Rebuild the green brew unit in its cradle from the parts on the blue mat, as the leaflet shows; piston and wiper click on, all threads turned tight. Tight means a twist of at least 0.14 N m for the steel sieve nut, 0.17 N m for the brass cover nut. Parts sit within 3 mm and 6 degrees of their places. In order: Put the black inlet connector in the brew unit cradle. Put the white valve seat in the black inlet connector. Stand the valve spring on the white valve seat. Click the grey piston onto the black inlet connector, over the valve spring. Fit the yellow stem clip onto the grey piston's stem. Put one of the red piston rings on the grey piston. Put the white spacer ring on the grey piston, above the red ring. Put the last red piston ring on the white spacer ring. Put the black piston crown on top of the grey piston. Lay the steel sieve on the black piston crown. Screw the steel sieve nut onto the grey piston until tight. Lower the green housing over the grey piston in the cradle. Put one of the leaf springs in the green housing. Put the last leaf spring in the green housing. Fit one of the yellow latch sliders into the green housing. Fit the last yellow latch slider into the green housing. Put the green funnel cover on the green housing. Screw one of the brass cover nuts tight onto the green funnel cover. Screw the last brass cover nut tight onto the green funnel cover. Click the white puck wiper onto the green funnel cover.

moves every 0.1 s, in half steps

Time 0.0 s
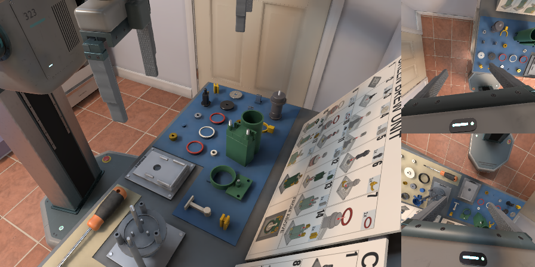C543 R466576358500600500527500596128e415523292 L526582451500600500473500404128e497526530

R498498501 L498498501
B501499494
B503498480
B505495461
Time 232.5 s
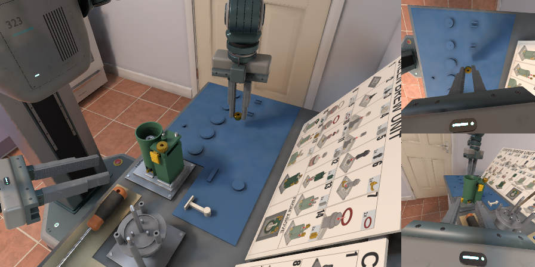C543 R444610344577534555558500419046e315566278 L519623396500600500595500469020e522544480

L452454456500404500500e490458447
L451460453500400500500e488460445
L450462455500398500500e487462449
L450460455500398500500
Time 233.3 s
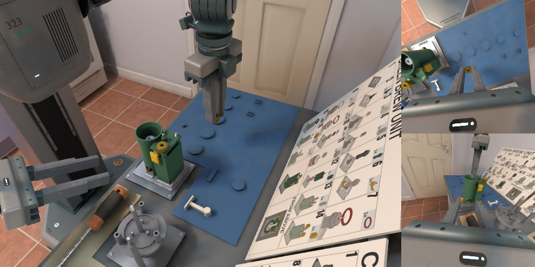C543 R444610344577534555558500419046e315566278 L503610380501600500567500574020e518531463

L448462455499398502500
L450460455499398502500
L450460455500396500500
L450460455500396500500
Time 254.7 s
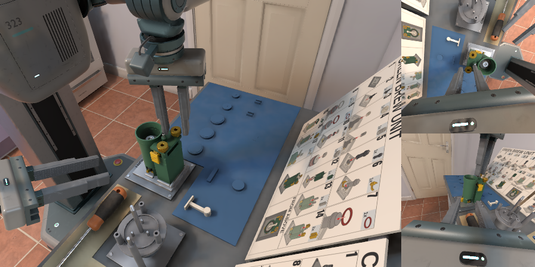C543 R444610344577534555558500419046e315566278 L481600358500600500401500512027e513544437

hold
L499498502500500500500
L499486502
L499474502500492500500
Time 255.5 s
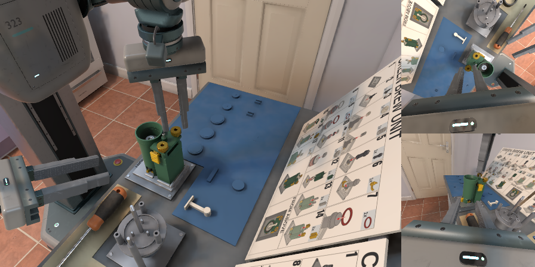C543 R444610344577534555558500419046e315566278 L481596358500600500404500473027e512540437

L499498504500360500500
L499498502500360500500
L499498504500360500500
L499498502498360499500
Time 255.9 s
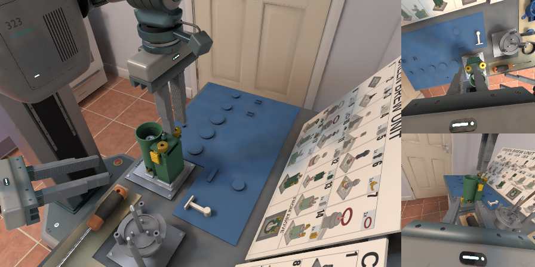C543 R444610344577534555558500419046e315566278 L481596358500600500452500412027e511536438

L499498504498360499500e495472505
L499498504498360499500
L499498504499360502500
L499498502499360502500
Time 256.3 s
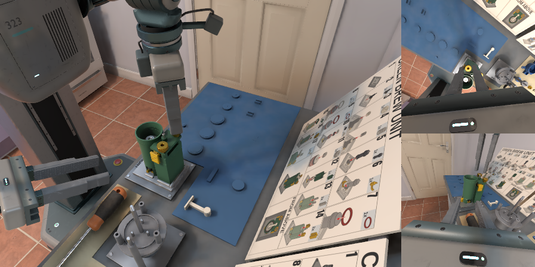C543 R444610344577534555558500419046e315566278 L481596359501600500530500405027e510531439

L499498502498360501500e491470502
L499498502498360499500
L499498504498360499500
L499498504500360500500
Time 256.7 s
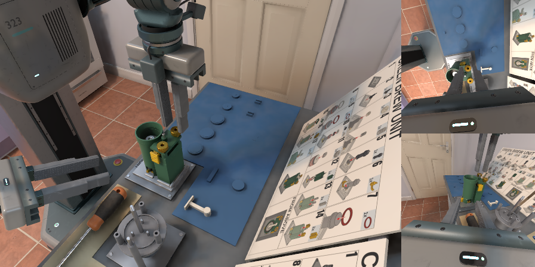C543 R444610344577534555558500419046e315566278 L481596358500600500590500456027e509526439

L499498504499360502500e485464500
L499498502500360500500
L499496502500360500500
L499496502498360499500
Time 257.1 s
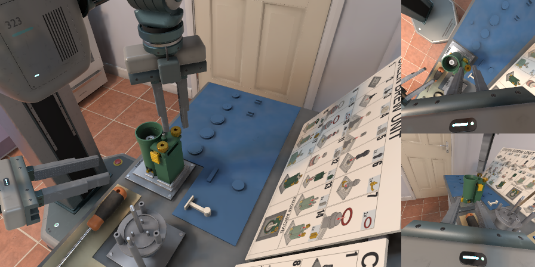C543 R444610344577534555558500419046e315566278 L481596358500600500594500535027e506519439

L499496502498360499500
L499498504500360500500
L499498504500360500500e472456494
L499498504500360500500
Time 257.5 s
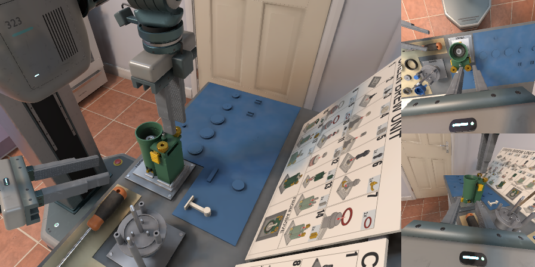C543 R444610344577534555558500419046e315566278 L481596358500600500540500592027e503513439

L499498504498360499500
L499498504498360499500
L499498502500360500500
L499500502500366500500
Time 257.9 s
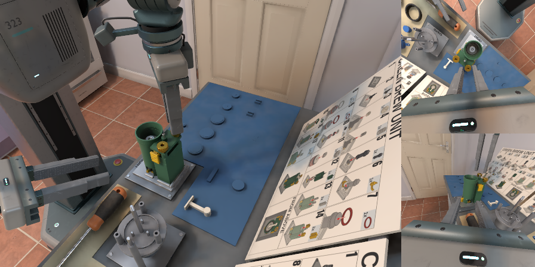C543 R444610344577534555558500419046e315566278 L481596359500600500461500592027e498505439

L499512502500404500500
L499524502500448500500
L499524504
hold
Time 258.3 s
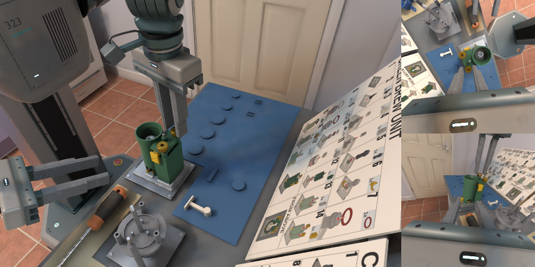C543 R444610344577534555558500419046e315566278 L481599358500600500427500568027e495502437

hold
L499498504498500499487
hold
hold
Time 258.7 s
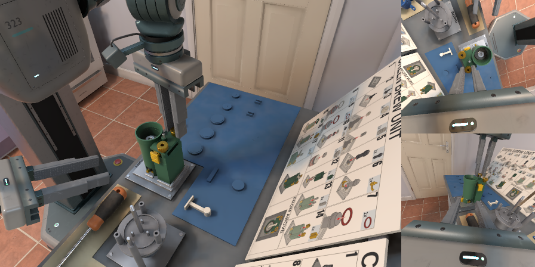C543 R444610344577534555558500419046e315566278 L481600359500600500426500568020e495502438

hold
hold
L499498502500500500490
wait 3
L499498502500546500500
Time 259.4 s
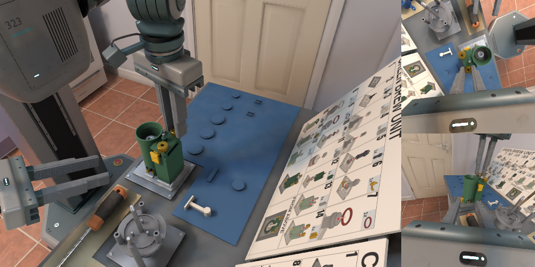C543 R444610344577534555558500419046e315566278 L481600358500600500426500568020e495502437

L499498502500590500500
L499498502500626500500e532544505
L499498504500636500500
L499498504500640500500
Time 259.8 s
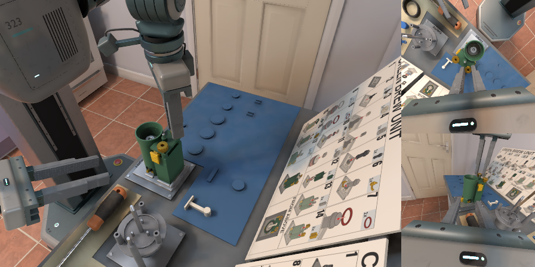C543 R444611344577534555558500419046e315566278 L481600358500600500467500594020e499508438

L499498504500640500500
L499498502499640502500
L499498502499640502500
L499498502500640500500e521544498
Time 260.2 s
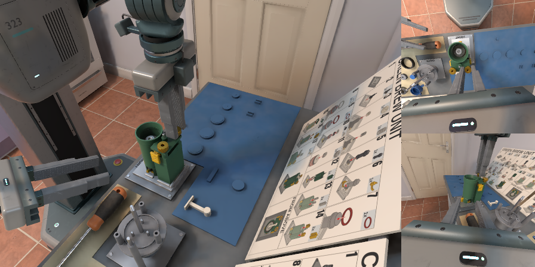C543 R444610344577534555558500419046e315566278 L482600358500600500554500584020e504516439

L499496504500640500500
L499496504500640500500
L499496504500640500500
L499498504500640500500e514538495
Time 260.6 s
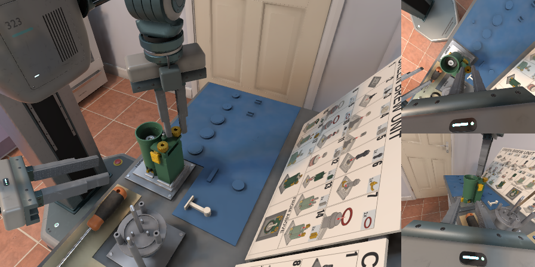C543 R444610344577534555558500419046e315566278 L481600358500600500596500529020e507523439

L499498502500640500500
L499496502500640500500
L499496502500640500500
L499496502500640500500
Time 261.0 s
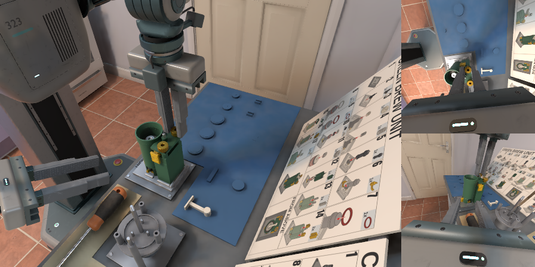C543 R444610344577534555558500419046e315566278 L481600358500600500582500442020e510529439

L499496504500640500500e507530496
L499496504500640500500
L499496504498640499500
L499496502500640500500
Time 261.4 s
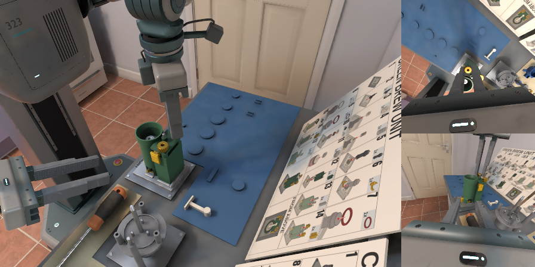C543 R444610344577534555558500419046e315566278 L481600358500600500515500401020e511534438

L501496502500640500500e504526493
L499496502500640500500
L499496502498640499500
L499496504498642499500
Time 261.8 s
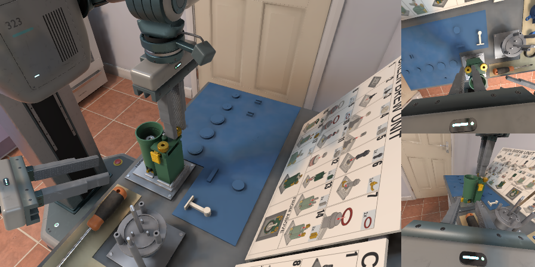C543 R444610344577534555558500419046e315566278 L481600358500600500439500421020e512538438

L499496504498642499500e502518494
L499496502500640500500
L499496502501632498500
L499496502501596498500
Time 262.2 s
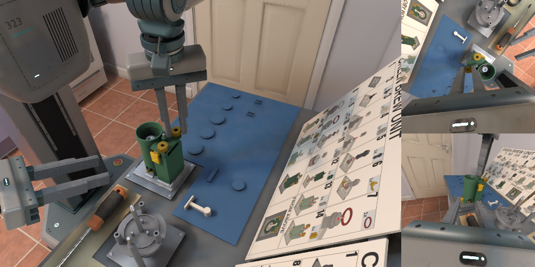C543 R444610344577534555558500419046e315566278 L481600358500600500401500489020e512542437

L499496504498552499510
L501496504498518499507
L499498504
hold
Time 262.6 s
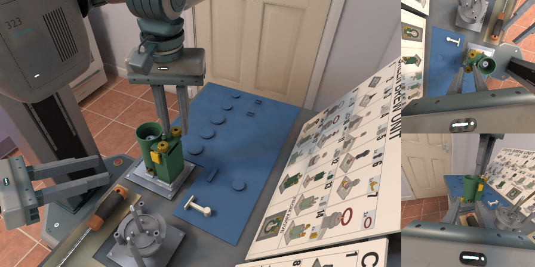C543 R444610344577534555558500419046e315566278 L482600359500600500401500512027e513543437

L499498502
L499486502
L499472502500492500500
L499472504500456500500
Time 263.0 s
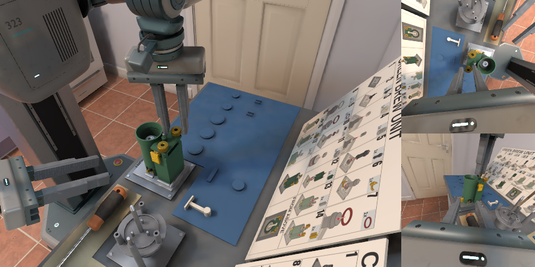C543 R444611344577534555558500419046e315566278 L482598358500600500401500511027e512542437

L499482504500412500500
L499494504500378500500
L499498502500364500500e495474503
L499498502500360500500
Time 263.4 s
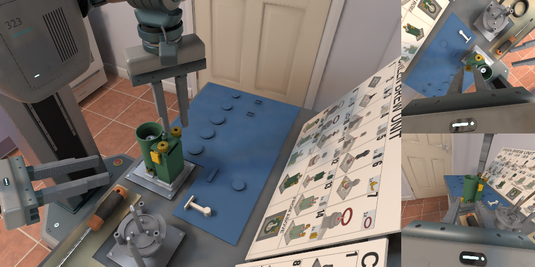C543 R444610344577534555558500419046e315566278 L481596358500600500407500464027e512538438

L499498504500360500500
L497498503499360502500
L499498504498360501500
L499498502498360499500e493470504
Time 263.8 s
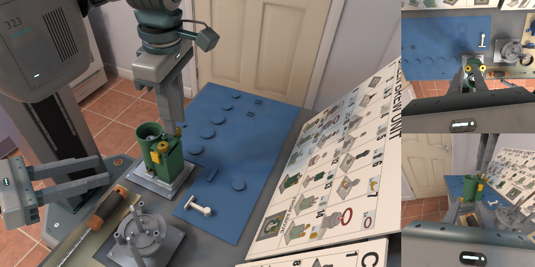C543 R444610344577534555558500419046e315566278 L481596358500600500471500404027e511534438

L499498504500360500500
L499498502500360500500
L499496502500360500500
L499498502498360499500
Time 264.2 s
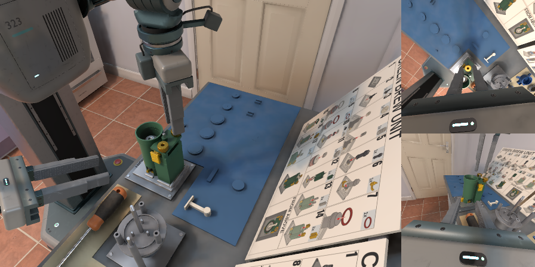C543 R444610344577534555558500419046e315566278 L481597358500600500549500413027e509528439

L499498504498360499500e489466503
L499498504498360499500
L499496504498360501500
L499498502498360501500
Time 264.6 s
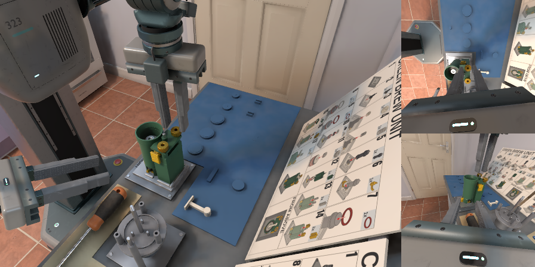C543 R444610344577534555558500419046e315566278 L481596358500600500597500475027e507522439

L499498502500360500500e482462499
L499498502500360500500
L498496501500360500500
L497498503500360500500
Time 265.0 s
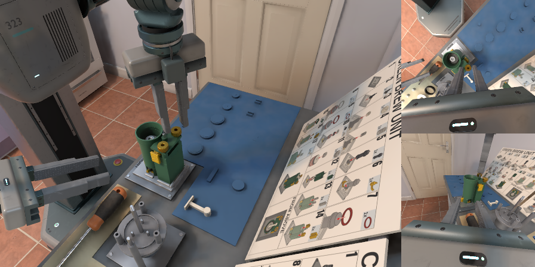C543 R444611344577534555558500419046e315566278 L481596358500600500585500553027e504516439

L499498504500360500500e474456497
L501498504498360499500
L501498504498360499500
L499498504500360500500
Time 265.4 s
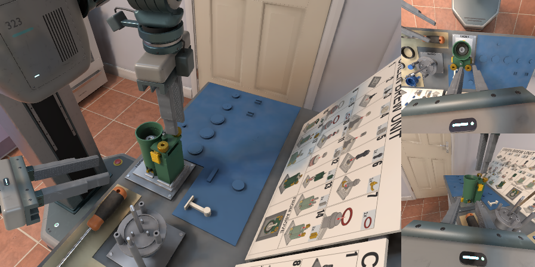C543 R444610344577534555558500419046e315566278 L481596358500600500520500598027e500508439

L499498502500360500500
L499498502500360500500
L499500502500368500500
L499512504500404500500
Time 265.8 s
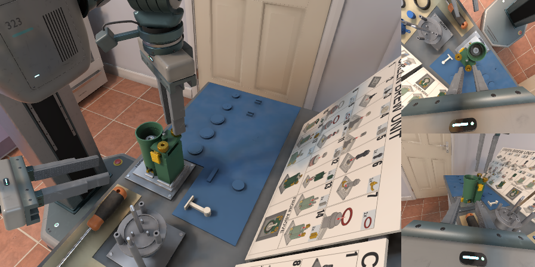C543 R444610344577534555558500419046e315566278 L481597358500600500452500588027e494501438

L499522504
L499524504
L499514502
hold
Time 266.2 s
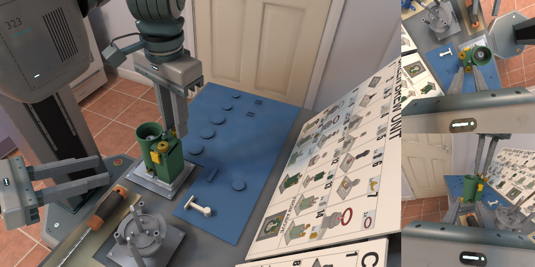C543 R444611344577534555558500419046e315566278 L481600358500600500427500568027e493500437

L499498502498500499473
hold
hold
hold
hold
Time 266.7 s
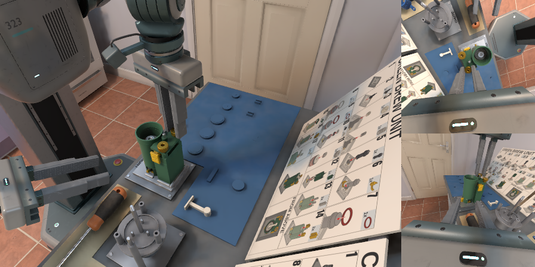C543 R444610344577534555558500419046e315566278 L481600358500600500427500568020e493500437

hold
hold
L499498502500544500500
L499498504500590500500e526530503
L499498504500626500500
